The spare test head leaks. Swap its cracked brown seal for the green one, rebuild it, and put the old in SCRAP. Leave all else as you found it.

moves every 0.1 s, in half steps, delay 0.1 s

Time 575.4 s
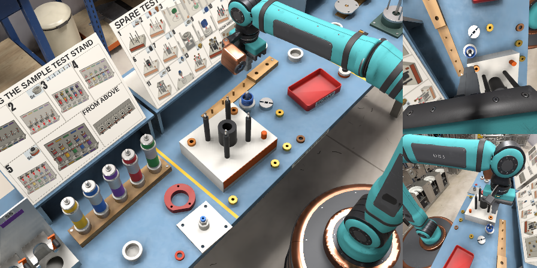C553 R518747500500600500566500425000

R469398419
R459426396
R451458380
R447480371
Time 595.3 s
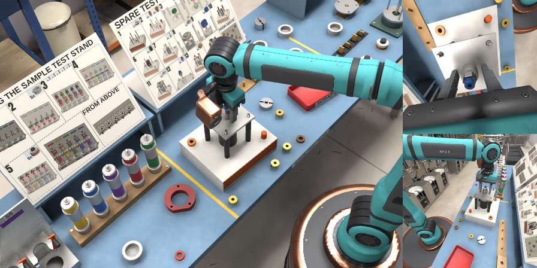C553 R500754458500600500566500425048

R502398476500488500490
R503404450500476500500
R505430425500464500500
R507478399500452500500
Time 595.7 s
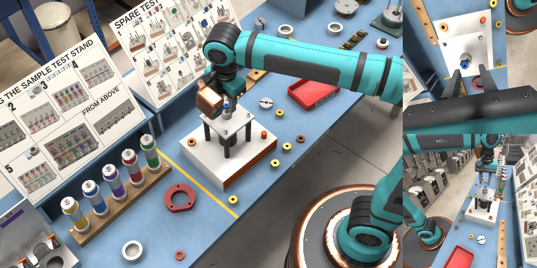C553 R500740454500600500571500430038

R507522386500446500500
R507556381500444500500
R506574384498446501500
R506588391498448501500
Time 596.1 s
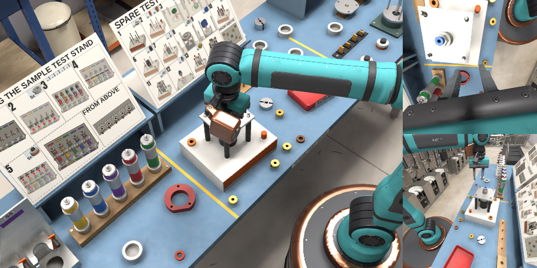C553 R501743436500600501589501453038

R509598399498452501500
R508608409497456499500
R507618421497462499500
R504626436498470499500
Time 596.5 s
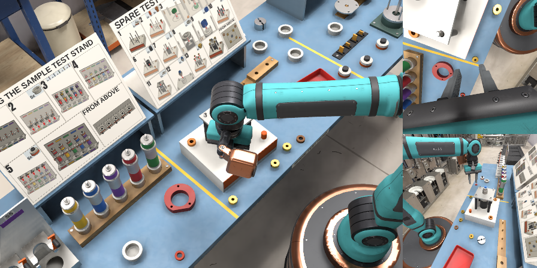C553 R502758420500600501598500478038

R504630450498476500500
R504632465498484500500
R505630477498488500500
R503610488
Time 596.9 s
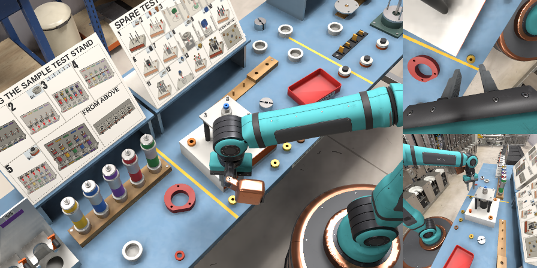C553 R502780412500600500600500492038

R503584494
R504548498
R504522500500500502500
R502506500
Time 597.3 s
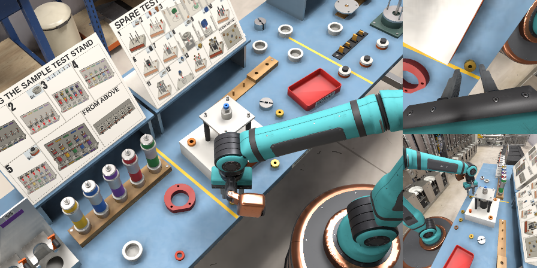C553 R502793411500600500600500493038

hold
hold
R502514500
R502528500
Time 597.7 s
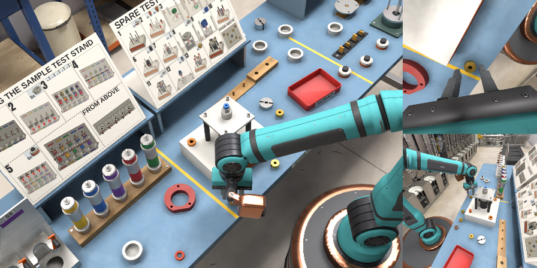C553 R502794411500600500600500493038

R502538500
R502534500
R502522500
R502510500500500500500
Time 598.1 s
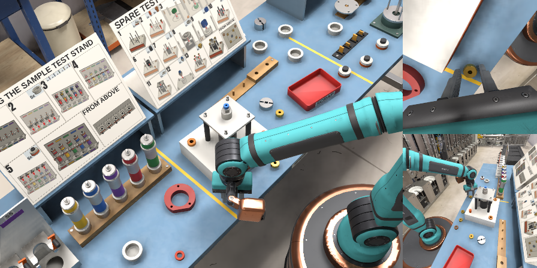C553 R502799411500600500600500493038

hold
R502498500500500500462
hold
hold
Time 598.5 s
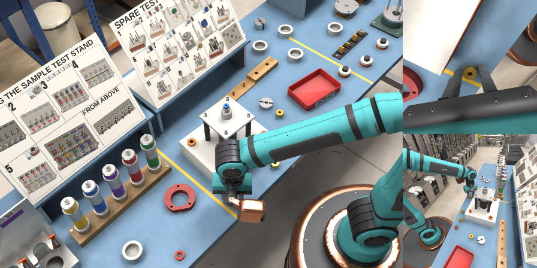C553 R502800411500600500600500493026

hold
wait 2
R502476500
R502450500
R502412500
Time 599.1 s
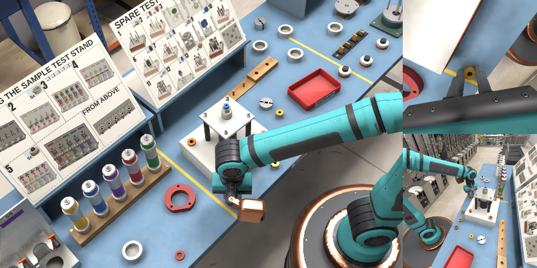C553 R502799411500600500600500493024

R502384500
R500364502
R500356504500498500500
R497354516500490500500
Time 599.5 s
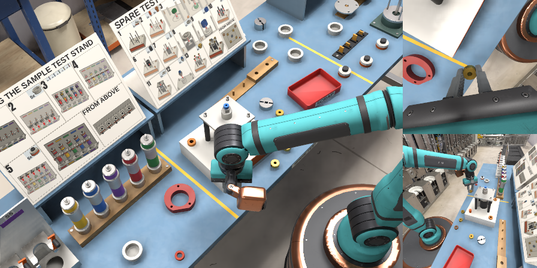C553 R502781411500600500600500493024

R492358531500480500500
R482370555500464498500
R474384578502452498500
R464408600502438498500
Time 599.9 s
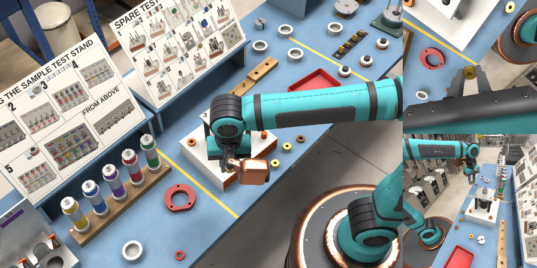C553 R500759417500600499600501506024

R459428617502428500500
R455448627502420500500
R454464634502416501500
R453472637502414501500
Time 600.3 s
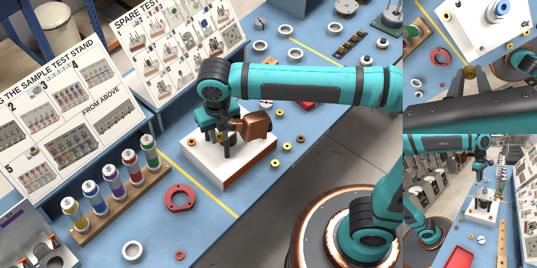C553 R493747435500600499589501545024

R453478634503418499500
R461480613503430500500
R471486588503446500500
R483490553503468500500
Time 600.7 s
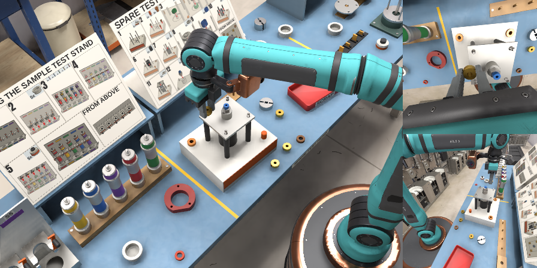C553 R486744454500600499562501578024

R493496526503484501500
hold
hold
R501498502
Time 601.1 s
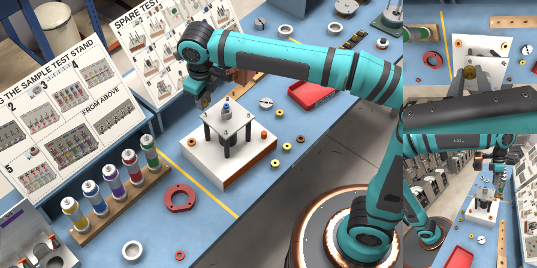C553 R484743459500600500554500584024

hold
hold
R502514499
R502530499
R502538499
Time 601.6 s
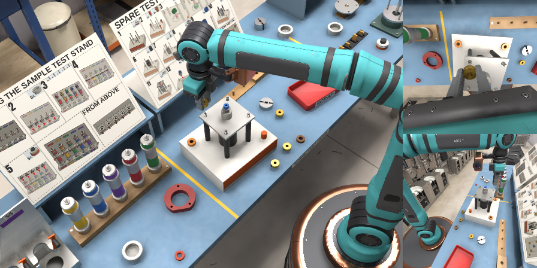C553 R484743460500600500554500584024

R503536501
R503528501
R503522501
R502520499
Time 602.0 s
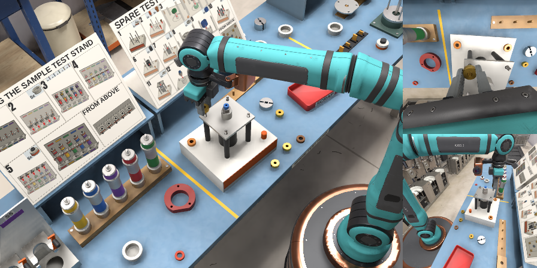C553 R484750460500600500554500584024

R502516499
R502510499
hold
hold
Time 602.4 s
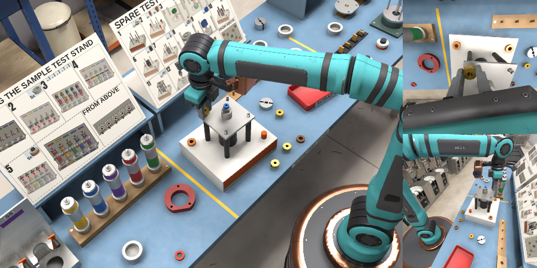C553 R484753460500600500554500584024

hold
R502498499501546502500
R502498499501592502500
R502500499500630500500
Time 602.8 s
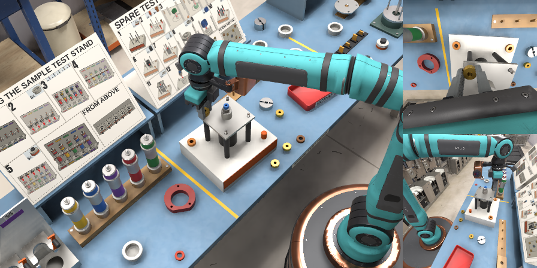C553 R485753460500600500557500582024

R501500499500642500500
R500500500500646500500
R502498501499648502500
R502498500500650502500
